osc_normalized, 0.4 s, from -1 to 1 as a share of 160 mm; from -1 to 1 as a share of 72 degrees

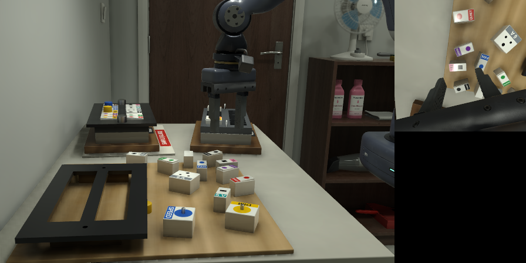R 508 -12 121, 0 -1 -100, 88 47 -1, 56. Base. Camera 664 823 308, -11 -97 -23, -99 10 2

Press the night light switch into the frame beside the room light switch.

[0.003, 0.180, -0.185, 0.001, -0.004, 0.057, -0.01, 0.000, 0.000, 0.000]
